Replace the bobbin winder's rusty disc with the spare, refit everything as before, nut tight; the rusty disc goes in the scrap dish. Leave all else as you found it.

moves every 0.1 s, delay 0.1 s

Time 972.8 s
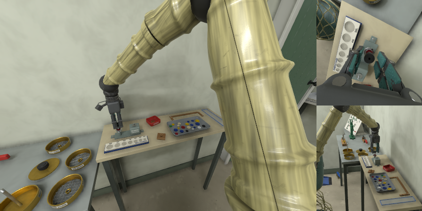C527 R442593374500600500459500591040e530472320

R500499500500483500500
R500499500500459499500e523513526
R501500501501445499500
R501500501500442500500e531523536
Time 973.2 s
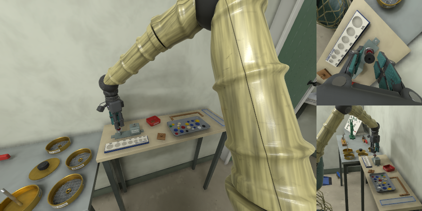C527 R442592374500600500427500568040e534474326

R500499499500440500500
R500500501500441500500e526527535
R500501500500441499500e523529534
R499501500500441499500
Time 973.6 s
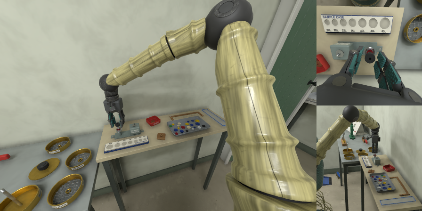C527 R442592375500600500401500487040e547485341

R499500499500441500500e518528527
R500500499500442500500
R500500500501443500500e514527523
R499500500501443500500
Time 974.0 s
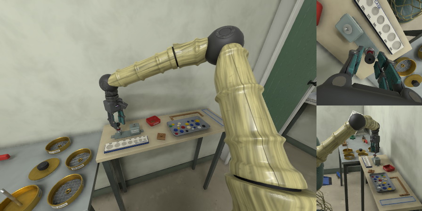C527 R442592374500600500448500415040e554496352

R500500500500444499500e510526519
R500500499500445499500
R500501500500446499500e507525517
R500500499500446500500
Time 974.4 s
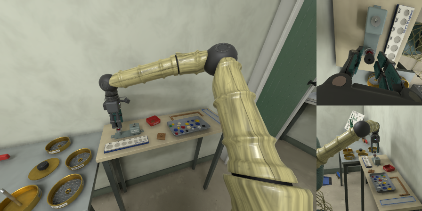C527 R442592374500600500528500404040e559507361

R500501499500446500500e505522514
R499500499500446499500
R499500500500446499500e503521512
R499500500500446500500
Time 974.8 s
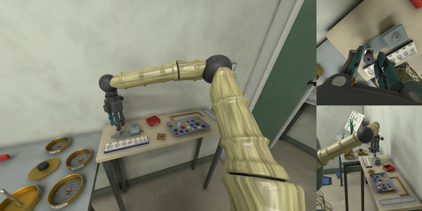C527 R442592374500600500589500454040e561517367

R500501500500446500500e504522511
R500500499500446500500
R500500499501445500500e502519509
R500500500501446500500
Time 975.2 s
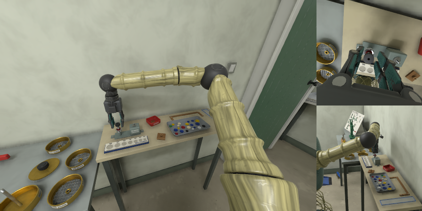C527 R442592374500600500594500533040e562526371

R500500500500447499500e500518508
R499500499500453499475
R499501499500472500500
hold
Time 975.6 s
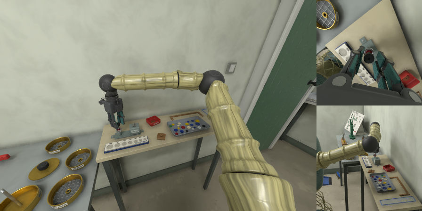C527 R442593374500600500549500587026e562533374

R501499500500499500500
R500499500500505500500
R500499500500524500500e500495498
R500499500500543500500
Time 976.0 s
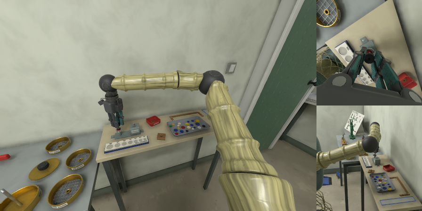C527 R441593374500600500552500586024e562533375

R501499500500552500500e500484493
R501499501500554500500
R501499501500555501500e499482491
R501499501500555501500
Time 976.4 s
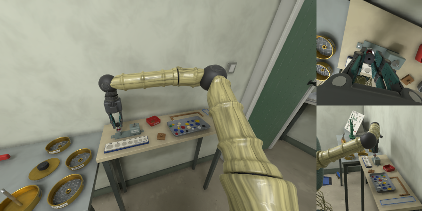C527 R442593374500600500596500527024e562527372

R501499501500556501500e499481490
R501499501500556501500
R501499501500556501500e498480489
R501499501500555500500
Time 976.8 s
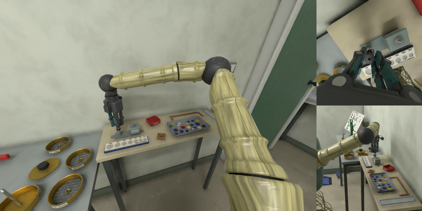C527 R441593374500600500585500448024e561519368

R501499501500555500500e496478487
R501499501500556500500
R501499501500555500500e495477484
R501499501500556500500
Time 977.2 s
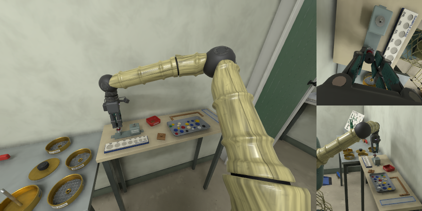C527 R441593374500600500521500402024e559510362

R501499501500557500500e492475482
R501499500500557500500
R501499500500558500500e489473478
R501499500500559500500
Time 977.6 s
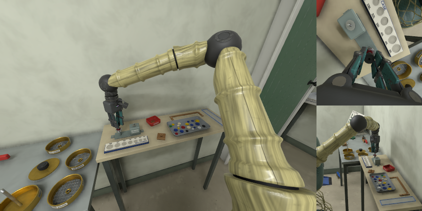C527 R441593374500600500441500419024e555499354

R501499500500560500500e484472474
R501499500500561500500
R501499500500561500500e479472469
R501499500500561500500
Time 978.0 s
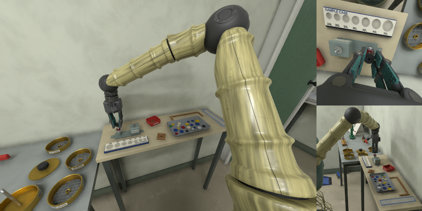C527 R442593374500600500400500495024e548487344

R501499500500560500500e474474466
R501499500500560500500
R501499500500560500500e469478463
R501499500501545500500
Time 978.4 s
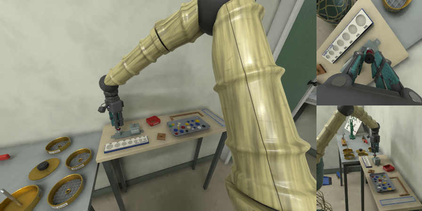C527 R442593374500600500433500575024e537477329

R501499500501521500500
hold
hold
R501499501500500500516
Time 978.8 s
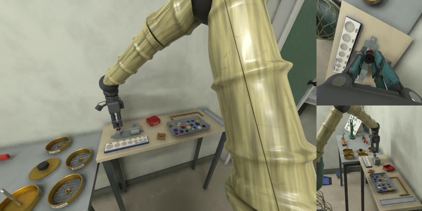C527 R442593374500600500458500591024e531473322

hold
hold
hold
R499500499501494499500
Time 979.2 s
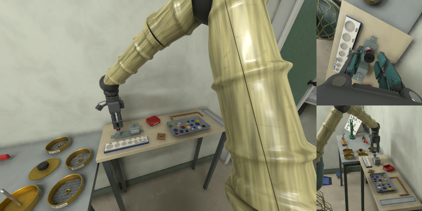C527 R442593375500600500458500591040e531473322

R499500499501473499500e515509517
R500500499500451500500
R501500501500442500500e532522537
R500500501500441499500
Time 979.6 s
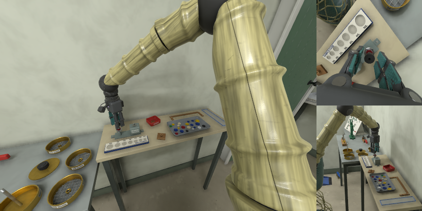C527 R442593374500600500420500560040e537476329

R499500499500440499500e526527534
R500500500500440500500
R501500501500441500500e522528531
R499500500500441500500
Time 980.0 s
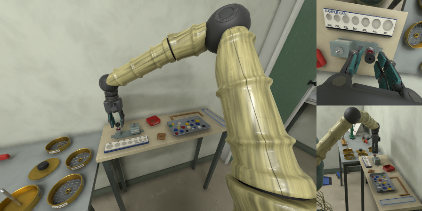C527 R442592374500600501403500475040e548487343

R499501499500442499500e515528526
R500500499500443499500
R500500500500444500500e512527521
R499500500500444500500e511527520
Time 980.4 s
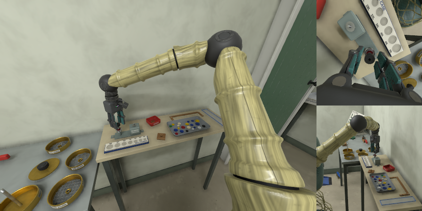C527 R442592374500600500457500410040e555499354

R500501500500444499500e509526518
R500500500501445499500
R500500499500446500500e507523515
R499499499500446500500
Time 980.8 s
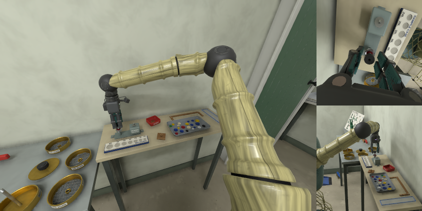C527 R442592374500600501538501407040e559509362

R500500500500446500500e504522513
R499500499500445499500e504523513
R500501499500445499500
R500500500500446500500e503519510
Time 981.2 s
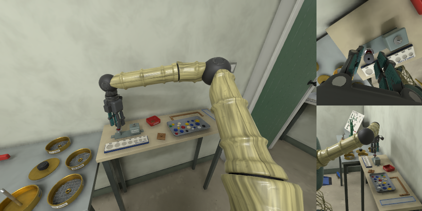C527 R442592374500600500593500464040e561519368

R500499499500446500500
R500500500501447500500e502519509
R499501500501448500500
R499501500500448499500e500518508
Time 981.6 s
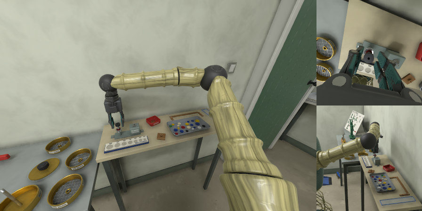C527 R442592374500600501591500542040e562527372

R500500499500448499500
R500500500500460500475e500512505
R500499500500481500500
R500500499500495500500
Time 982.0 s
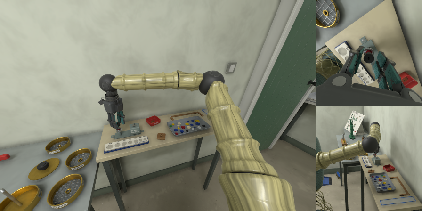C527 R442592374500600500547500588032e562533375

R500500500
hold
hold
R500500500500512500500
R500500500500533500500e499492497
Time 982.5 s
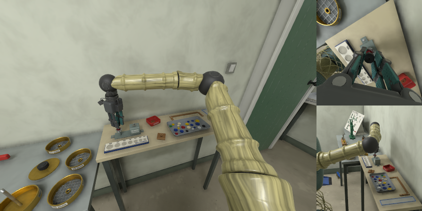C527 R442592374500600500546500589025e562534375

R500500500500547500500
R500500501500551500500e499484493
R500500501500552500500
R500500501500554500500e499483492
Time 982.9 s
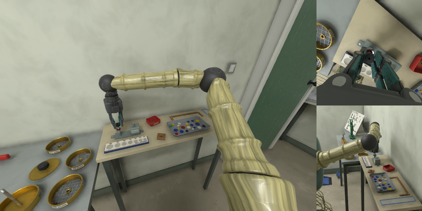C527 R442592374500600500588500548025e562529373

R500500501500554500500
R500500501500554500500e499481490
R501500501500554500500
R501500501500555500500e498480489
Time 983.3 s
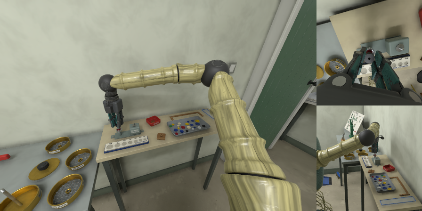C527 R441592374500600500595500470025e561521369

R501500501501555500500
R501500501501555500500e496478487
R501500501500554500500
R501500501500555500500e494477485
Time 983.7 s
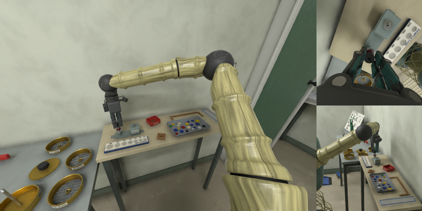C527 R441592374500600500543500410025e560512364

R501500501500556500500
R501500501500557500500e491474481
R501500501500557500500e489475480
R501500501500557500500
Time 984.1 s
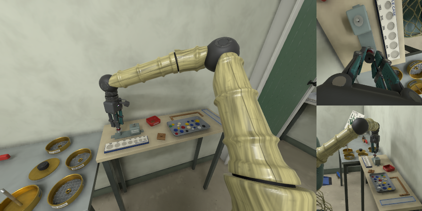C527 R441593374499600500463500407025e557502357

R501500500500558500500e485472476
R501500500500560500500
R501500500499560500500e480472472
R501500500499559500500e479474471
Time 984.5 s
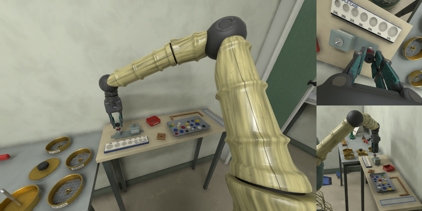C527 R441593374499600500405500469025e550490346

R501500500500560500500e476474468
R501500500500561500500
R500500500500560500500e470476464
R500500500500557499500
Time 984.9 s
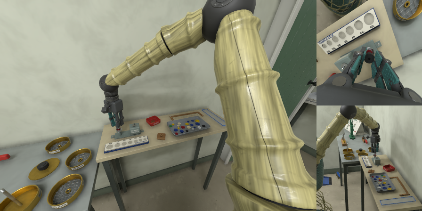C527 R442593374499600500417500555025e541479333

R500500500500537499500
R500500500501514499500
Re499499499
hold
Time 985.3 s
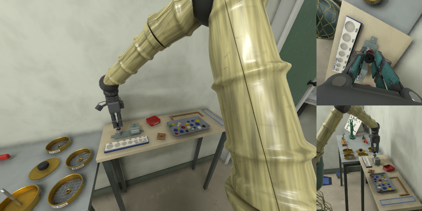C527 R442593374500600500458500591025e532473323

hold
R500500500500500500515
hold
hold
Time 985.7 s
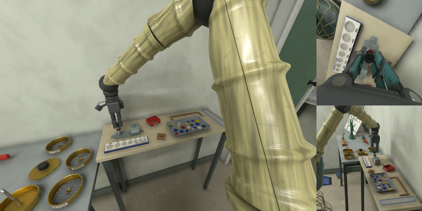C527 R442593374500600500459500591026e532473323

hold
R500499500500497500500
R500499500500477500500
R500500500500454500500e524516528
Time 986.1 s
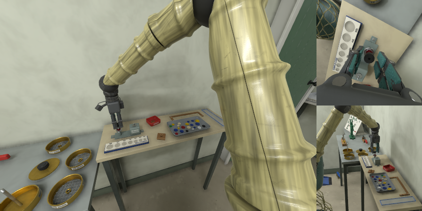C527 R442593374500600500457500590040e533473324

R500501500500443500500e529522535
R500501500500441499500e529525536
R500500500501441499500
R500500500500441500500e524527532
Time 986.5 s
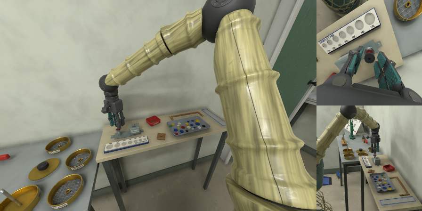C527 R442593374500600500406500534040e543482337

R500500500500441500500e522530531
R500500500500441500500
R499500499500442499500e515528525
R499500499500442499500
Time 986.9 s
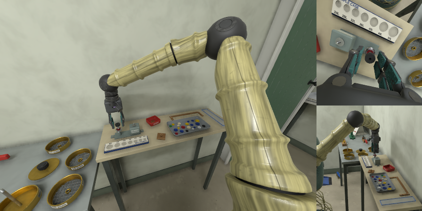C527 R442592374500600500414500449040e552493349

R500501500500443500500e512527522
R500501500500444500500
R500500500500444500500e509526518
R499500499500445499500e507525517
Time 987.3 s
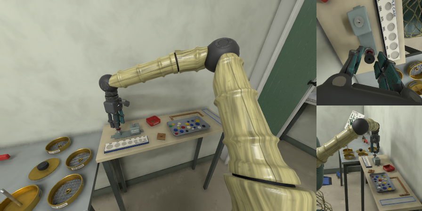C527 R442593374500600500483500401040e558505359

R500500500501446499500
R500500500500446500500e505522514
R499500499500446500500
R500501500500446500500e504522512
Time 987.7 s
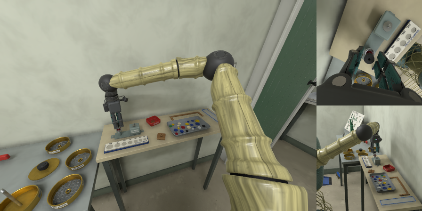C527 R442592374500600500561500420040e560515366

R500500499500446500500
R500500499500445499500e502521511
R499500499501446499500
R499501500501447500500e501519509
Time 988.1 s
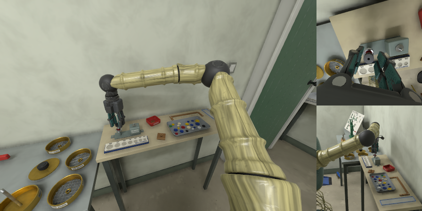C527 R442592374500600500599500490040e562524370

R500500500500447500500
R500500500500448499500e501518508
R499500499500449499500
R499501499500456500475e500515506
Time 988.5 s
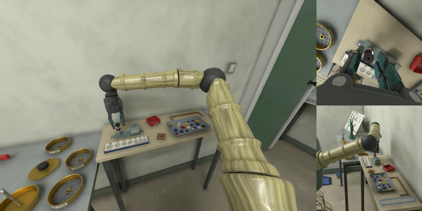C527 R442593374500600500577500564040e562531374

R500500500500477500500
R500500500500493500500
R500500500
R500500500500509500500
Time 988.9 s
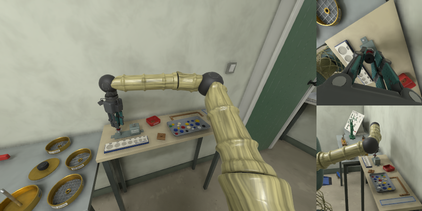C527 R441593374500600500545500589025e562535375

R500500500500528500500e500490496
R500500500500545500500e500487495
R500500500500551500500
R500500500500553500500e500484493
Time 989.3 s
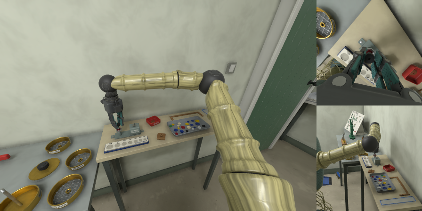C527 R441593374500600500575500567024e562532374

R500500500500554501500
R500500500500553501500e500483491
R501500500500554501500
R501500500500554501500e499481490
